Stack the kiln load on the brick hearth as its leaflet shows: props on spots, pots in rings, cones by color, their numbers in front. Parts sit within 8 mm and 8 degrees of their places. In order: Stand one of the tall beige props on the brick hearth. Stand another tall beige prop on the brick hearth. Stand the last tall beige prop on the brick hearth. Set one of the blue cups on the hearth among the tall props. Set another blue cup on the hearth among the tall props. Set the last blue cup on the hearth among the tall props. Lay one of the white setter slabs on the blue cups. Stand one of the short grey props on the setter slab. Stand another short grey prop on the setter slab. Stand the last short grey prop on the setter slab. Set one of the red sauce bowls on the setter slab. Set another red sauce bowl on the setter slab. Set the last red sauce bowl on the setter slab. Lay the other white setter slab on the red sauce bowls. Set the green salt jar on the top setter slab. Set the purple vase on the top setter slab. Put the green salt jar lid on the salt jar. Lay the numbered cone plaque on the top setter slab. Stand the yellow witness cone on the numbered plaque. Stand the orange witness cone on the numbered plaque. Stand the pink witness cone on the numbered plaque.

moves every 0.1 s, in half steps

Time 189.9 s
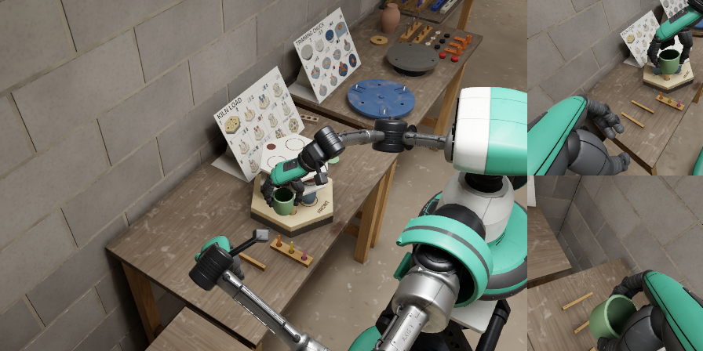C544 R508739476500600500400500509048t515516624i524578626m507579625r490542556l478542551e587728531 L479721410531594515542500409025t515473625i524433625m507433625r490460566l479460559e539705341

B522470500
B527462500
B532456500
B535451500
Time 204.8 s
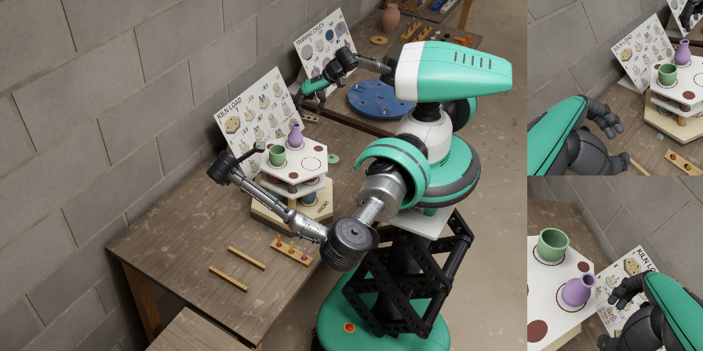C544 R537753598499600500400499509042t515518624i524575626m507576626r490540566l479539560e621745643 L478739494531594514543500410025t515473625i524433625m507433625r490460566l479460559e540718422

R564590567e636520517
R555602558
R551608552
R546614548
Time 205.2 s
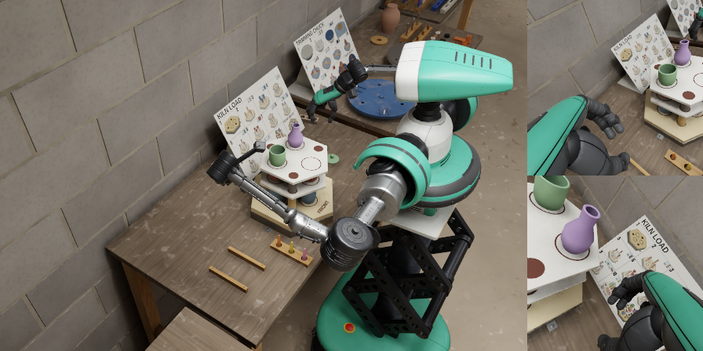C544 R550774611500600500400500509042t515518624i524575626m507576626r490540566l479539560e648748645 L479739493531594515543500410025t515473625i524433625m507433625r490460566l479460559e540718422

R544614544
R542616545
R540616543
R540618543
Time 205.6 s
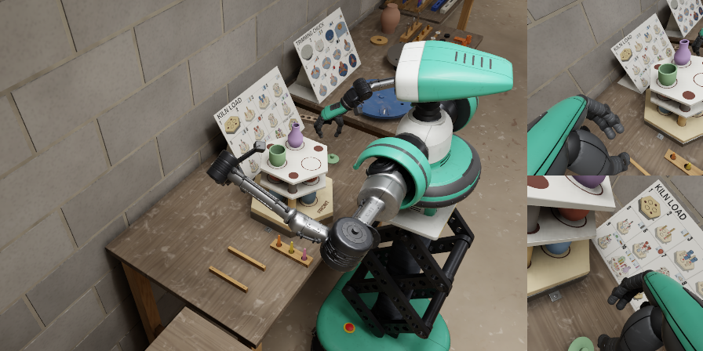C544 R559799620500600500400500508042t515518624i524575626m507576626r490540566l479539560e665746642 L479739493531594514543500410025t515473625i524433625m507433625r490460566l479460559e540718422

R537612539
R526594526
R513570513
R504538504
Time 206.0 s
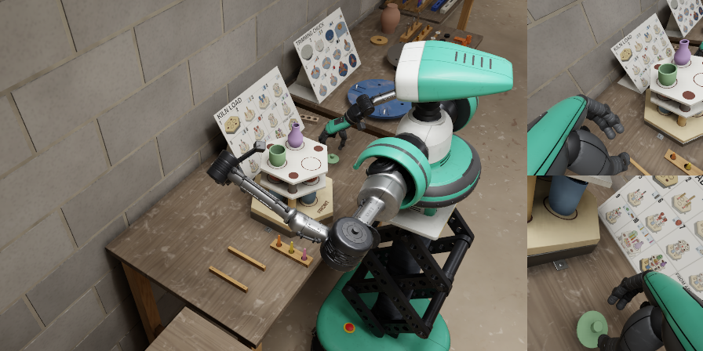C544 R564818626500600500400500508042t515518624i524575626m507576626r490540566l479539560e668747640 L479739494531594514543500410025t515473625i524433625m507433625r490460566l479460559e540718422

hold
R500500500
hold
hold
R500500500i500498500m500499500
